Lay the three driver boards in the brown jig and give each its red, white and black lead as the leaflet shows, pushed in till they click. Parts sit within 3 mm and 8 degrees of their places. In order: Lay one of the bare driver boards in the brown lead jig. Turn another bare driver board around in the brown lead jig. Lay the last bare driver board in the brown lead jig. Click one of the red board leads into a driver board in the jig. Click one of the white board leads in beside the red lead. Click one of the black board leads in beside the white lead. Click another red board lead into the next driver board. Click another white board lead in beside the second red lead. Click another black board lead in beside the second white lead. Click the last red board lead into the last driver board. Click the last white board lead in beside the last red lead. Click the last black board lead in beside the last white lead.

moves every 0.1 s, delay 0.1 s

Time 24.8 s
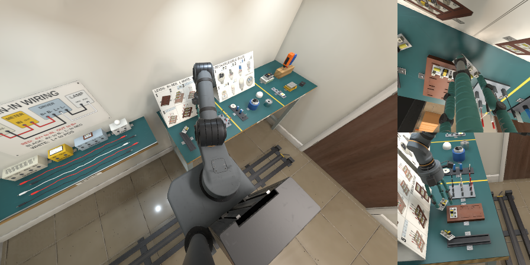C558 R508708416509598480499520598061e504595389

R502496485508537498500
R501497485508538499500
R501497486508540500500
R501498486507541501500
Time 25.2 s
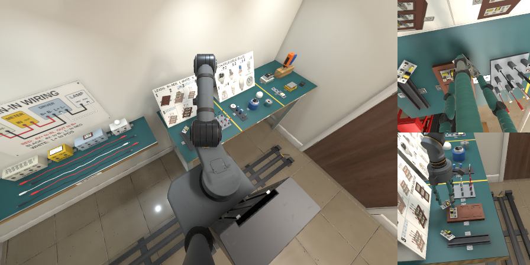C558 R509706410503600490553507585061e506584384

R501498485506541502500
R501498485506542503500
R501499486506542505500
R502499486505541506500
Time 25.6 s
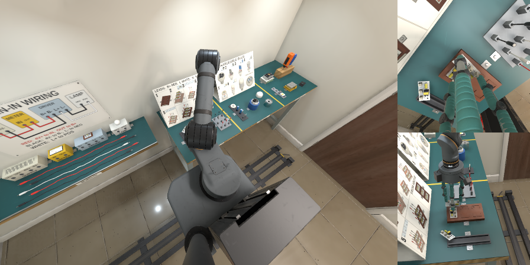C558 R509705404497600502593502536061e508578379

R502500486504539507500
R500501486504538507500
R501501486503537508500
R502502487502536509500
